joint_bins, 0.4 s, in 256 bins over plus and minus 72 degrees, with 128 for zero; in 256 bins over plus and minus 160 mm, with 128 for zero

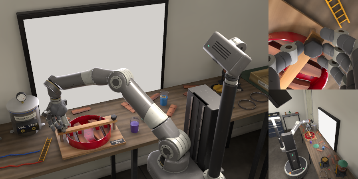R joints 62 47 21 66 -40 82 -4, 490 -531 122, 0 0 -100, 47 -88 0, 33, tips 0 -29 176, 30 20 177, 0 27 178, -30 20 178. Torso joints 680. Base. Camera 677 948 1226, -34 -79 -51, -92 40 1

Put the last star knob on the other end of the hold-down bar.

125 127 122 128 133 127 155 29 128 128 128 128 128 128 128 128 128 128 128 128 128 128 128 128
